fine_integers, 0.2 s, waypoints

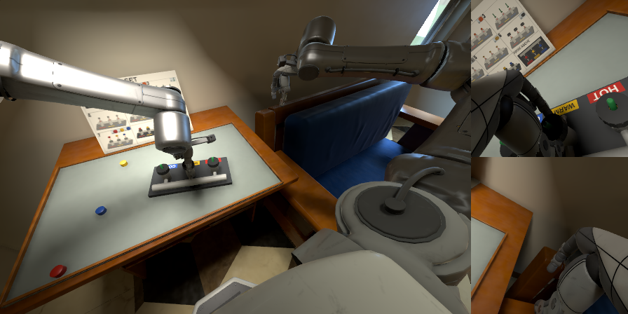R 569 -483 228, 0 0 -100, 97 -26 0, 29, tips 14 20 134, 17 82 135, 7 47 80, -11 43 71. L 548 -83 88, 0 1 -100, -100 7 0, 22, tips 14 -23 134, 17 -75 135, 7 -47 69, -11 -45 61. Base. Camera 126 -43 502, 62 -35 -70, -49 -87 0
56892,-48252,22809,24945,19082,49,2852,1352,1958,13369,1664,8192,13512,717,4669,7966,-1057,4343,7123,54811,-8332,8847,-21378,22945,132,2211,1405,-2297,13390,1678,-7518,13526,676,-4740,6895,-1070,-4524,6128,0,0,0

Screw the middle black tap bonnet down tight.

56927,-48209,22813,24941,19071,32,2854,1370,1880,13391,1666,8202,13512,718,4670,7977,-1058,4369,7061,54900,-8278,8852,-17440,26125,-36,2271,1407,-2210,13392,1678,-7618,13526,675,-4741,7146,-1070,-4391,6330,3,7,4
